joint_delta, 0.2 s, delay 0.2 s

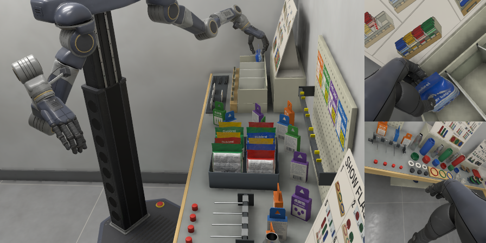R joints 104 37 -41 120 62 -109 -22, 290 -444 1109, 0 -1 -100, 100 0 0, 96, tips 15 -12 123, 21 106 124, 4 106 125, -13 107 122, -28 104 102. L joints 92 64 18 23 25 -76 -82, 152 810 966, 7 4 -100, -91 -41 -8, 33, tips 15 -23 124, 21 -71 125, 4 -71 126, -12 -72 121, -27 -73 110. Torso joints 697. Base. Camera 1258 -972 1708, -61 63 -48, 75 65 -9

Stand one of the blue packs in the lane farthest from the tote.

Rt500500500 L485548473534465430579500t500500500i500500500m500500500r500500500l500500500 B500500500
